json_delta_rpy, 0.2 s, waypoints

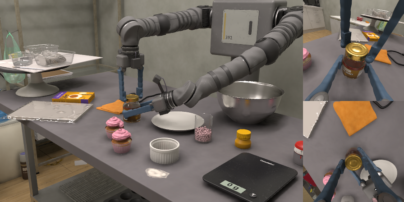R 722 -140 103, 0 -1 -100, -97 25 0, 58. L 722 -140 41, 29 -88 -37, -95 -31 0, 66. Camera 1610 691 463, -74 -61 -30, -63 77 0

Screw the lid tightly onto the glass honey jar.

{"right": {"position": {"x": 1.4, "y": 0.6, "z": -1.7}, "rotation": {"roll": 0.0, "pitch": -0.5, "yaw": -30.5}, "grip": 0.32}, "left": {"position": {"x": -1.1, "y": -1.0, "z": 0.0}, "rotation": {"roll": 0.1, "pitch": 0.0, "yaw": 0.0}, "grip": 0.36}}
